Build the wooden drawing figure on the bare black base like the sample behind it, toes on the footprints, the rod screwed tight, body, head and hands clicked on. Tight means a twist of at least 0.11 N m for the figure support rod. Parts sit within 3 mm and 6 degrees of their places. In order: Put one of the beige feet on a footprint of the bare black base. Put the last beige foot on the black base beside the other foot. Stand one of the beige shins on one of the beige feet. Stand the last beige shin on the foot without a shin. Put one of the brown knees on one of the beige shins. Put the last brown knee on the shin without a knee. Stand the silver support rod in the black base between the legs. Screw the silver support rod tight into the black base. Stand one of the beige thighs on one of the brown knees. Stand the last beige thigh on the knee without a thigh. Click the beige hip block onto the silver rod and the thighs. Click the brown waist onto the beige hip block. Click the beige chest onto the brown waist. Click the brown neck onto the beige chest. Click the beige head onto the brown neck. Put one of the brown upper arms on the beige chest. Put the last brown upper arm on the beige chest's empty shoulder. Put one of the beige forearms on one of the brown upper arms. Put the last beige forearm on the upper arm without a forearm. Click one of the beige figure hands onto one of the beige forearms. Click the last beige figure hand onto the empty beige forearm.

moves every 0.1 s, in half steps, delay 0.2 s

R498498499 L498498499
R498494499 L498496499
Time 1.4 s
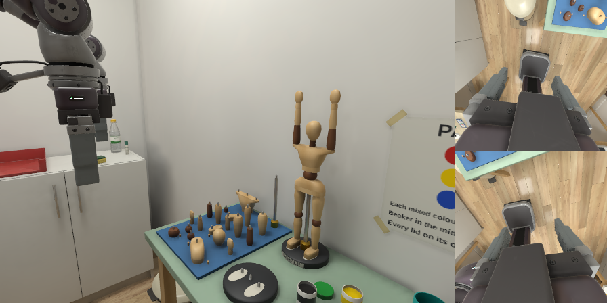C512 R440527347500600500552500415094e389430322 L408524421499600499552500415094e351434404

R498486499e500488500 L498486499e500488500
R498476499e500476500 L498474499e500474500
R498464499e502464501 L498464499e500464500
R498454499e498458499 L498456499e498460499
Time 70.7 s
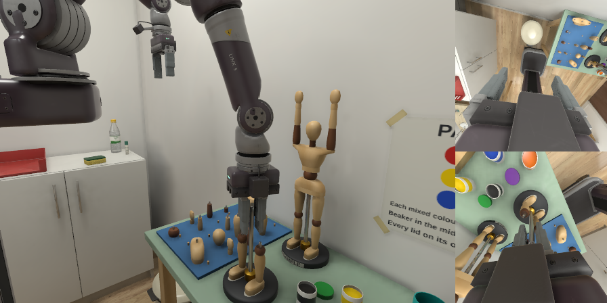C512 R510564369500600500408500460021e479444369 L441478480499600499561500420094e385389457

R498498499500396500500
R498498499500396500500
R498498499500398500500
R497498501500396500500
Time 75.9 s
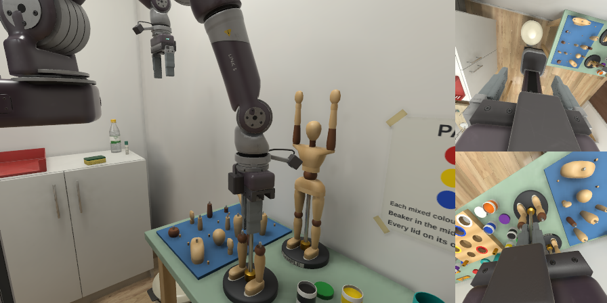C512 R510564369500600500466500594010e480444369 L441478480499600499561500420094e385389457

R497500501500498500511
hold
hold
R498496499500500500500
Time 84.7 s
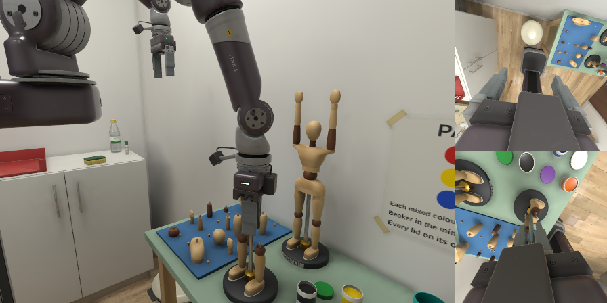C512 R510564369500600501480500402021e480444369 L441478480499600499561500420094e385389457

R498498499500396500500e496504500
R498498499500398500500
R496498498500398500500
R497498501500396500500
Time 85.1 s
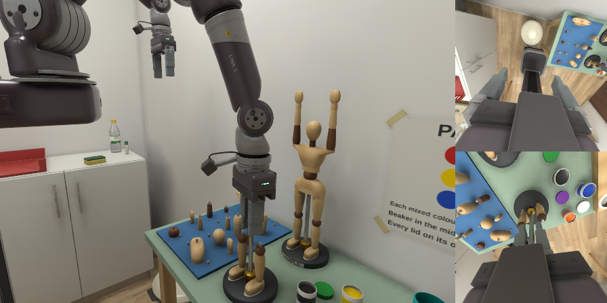C512 R510564369499600500553501415021e479444369 L441478480499600499561500420094e385389457

R497498501501398498500
R497498501501398498500
R498496499500398500500
R498496499500396500500
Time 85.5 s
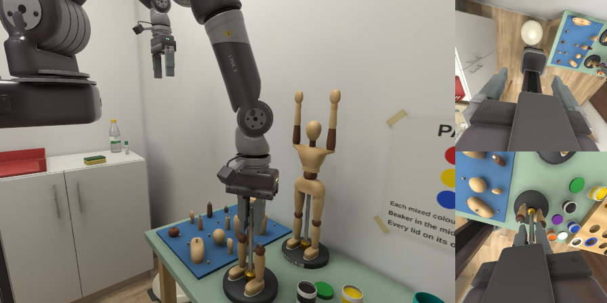C512 R510564369499600501597501475021e479444369 L441478480499600499561500420094e385389457

R497498501501396498500
R497498501501404498479
R498498499500440500500
R498498499500478500500
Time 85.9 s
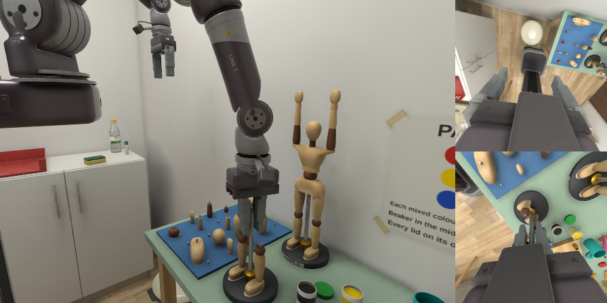C512 R510564369500600500588500548019e480444369 L441478480499600499561500420094e385389457

R497498501500496500500
R497498501500506500500
R498498499500544500500
R498500499500582500500
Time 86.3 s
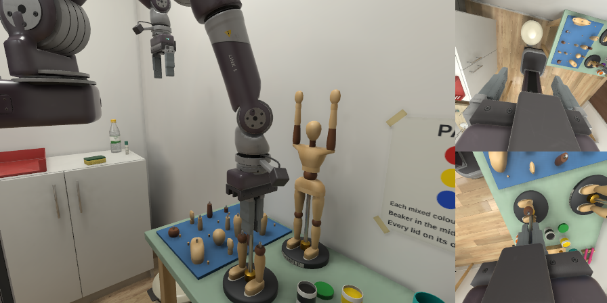C512 R510564369500600500586500552009e480444369 L441478480499600499561500420094e385389457

R497500501500600500500e496504500
R497500501500606500500
R498500499499606502500
R496500498499604502500
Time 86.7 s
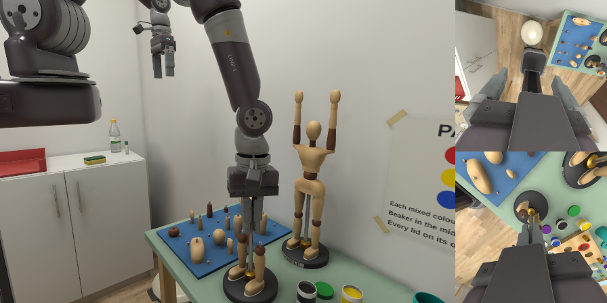C512 R510564369500600500600500490009e479444369 L441478480499600499561500420094e385389457

R496500500500604500500
R496500500499606502500
R496500500499606502500
R496500500499606502500
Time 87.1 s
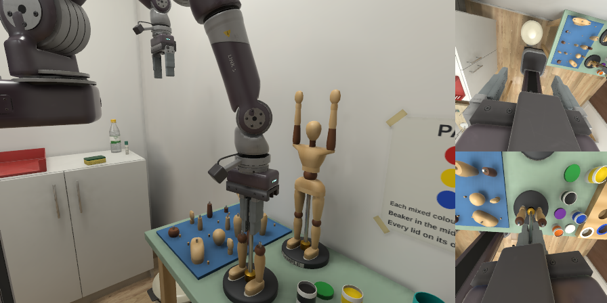C512 R510564369500600500557500418009e480444369 L441478480499600499561500420094e385389457

R496500500499604502500
R496500500500604500500
R496502500500606500500
R496502500499606502500
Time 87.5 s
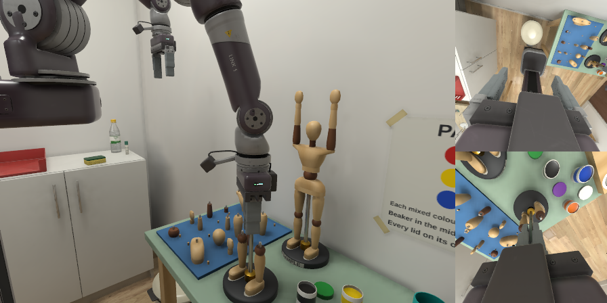C512 R510564369500600500483500401009e480444369 L441478480499600499561500420094e385389457

R496502500500604500500
R497502501500604500500
R497504501500606500500
R498504499500606500500
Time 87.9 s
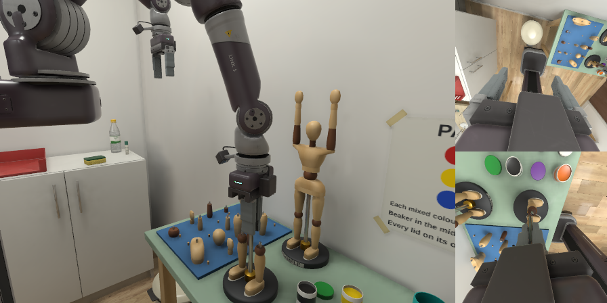C512 R510564369500600500425500433010e480444369 L441478480499600499561500420094e385389457

R498504499500606500500e496508500
R498504499499606502500
R496504498499606502500
R496504498499606502500
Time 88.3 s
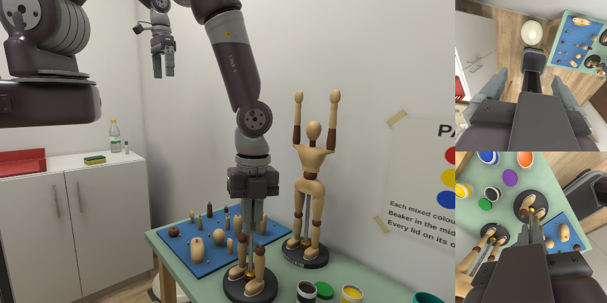C512 R510564369500600501400500505010e480445369 L441478480499600499561500420094e385389457

R496504500499604502500
R496504500499598502500
R496504500499562502500
R496504500499524502500
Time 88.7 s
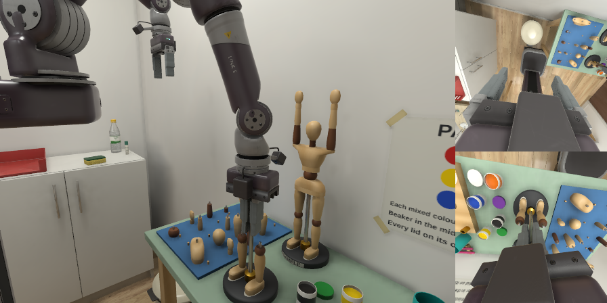C512 R510565369500600500430500572010e480445369 L441478480499600499561500420094e385389457

hold
hold
R496502500502500501511
R496494500502500501531
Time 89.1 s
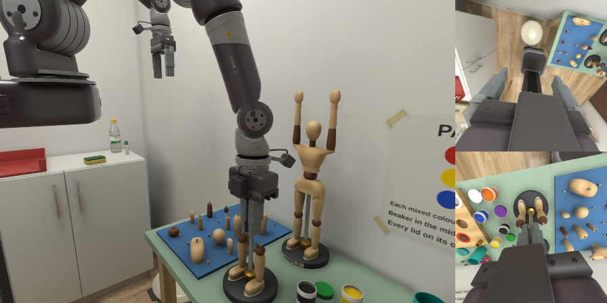C512 R510565369500600500439500579010e480445369 L441478480499600499561500420094e385389457

R498470499
R498444499
R497418501
R498406506500494500500
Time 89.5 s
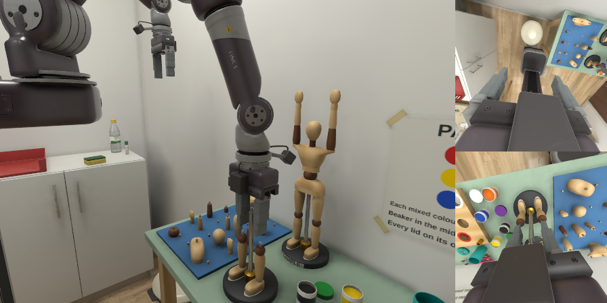C512 R510559368499600501439499579041e478440369 L441478480499600499561500420094e385389457

R505422524500472500500
R513452547500448500500
R518486561500434500500
R518514568500428500500
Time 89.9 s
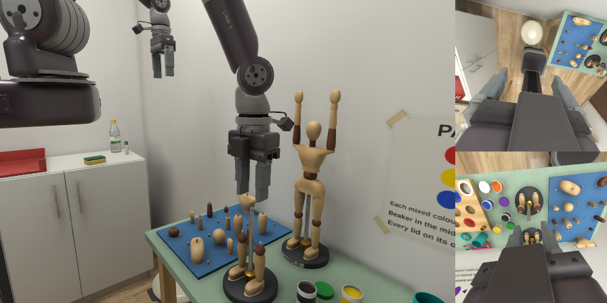C512 R511544373500600501425500566041e474428372 L441478480499600499561500421094e385389457

R519526570500424500500
R517530570500424500500
R518532568501424498500
R518532568503424499500
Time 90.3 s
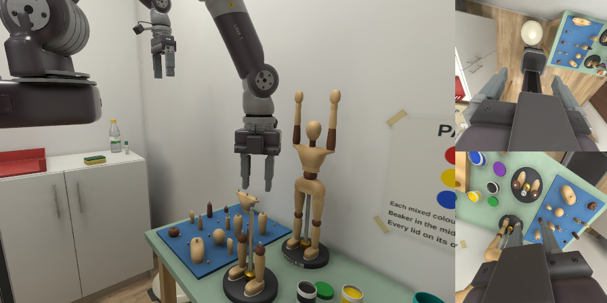C512 R515549388499600500401499517041e477434381 L441478480499600499561500420094e385389457

R517532570503424499500
R519532570501426498500
R519534570501426498500
R519538569501426498500
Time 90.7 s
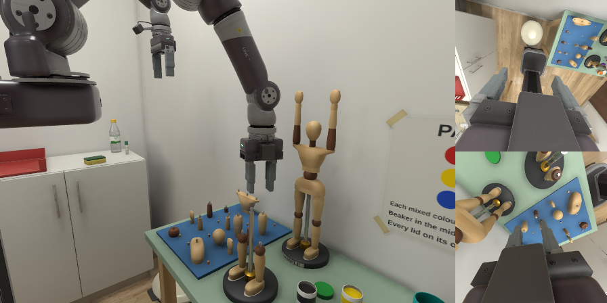C512 R519556403500600500407500463041e480442391 L441478480499600499561500420094e385389457

R516550561503432499500
R514562551503444499500
R508560529501466498500
R503548510
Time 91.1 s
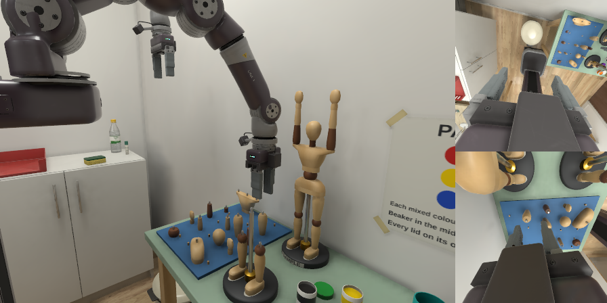C512 R523566416500600500436500423041e483455398 L441478480499600499561500420094e385389457

R498528499
R498510499
hold
hold
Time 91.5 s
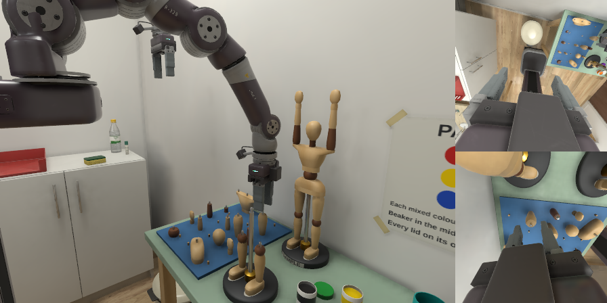C512 R523574417500600500440500420041e483462400 L441478480499600499561500420094e385388457

hold
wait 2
R499498497
hold
hold
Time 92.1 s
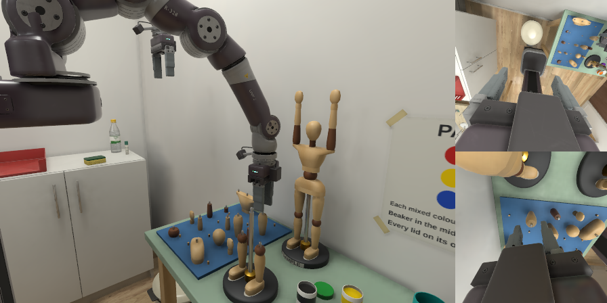C512 R523574417500600500440500420041e483462399 L441478480499600499561500420094e385389457

hold
R498514499
R498532499500498500500
R496544498e496550498
R498546499
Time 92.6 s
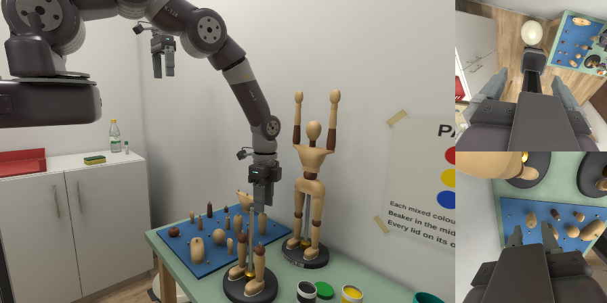C512 R523576417500600500440500420041e484465399 L441478480499600499561500420094e385389457

R498540499
R496528498
R498512499
R497502501
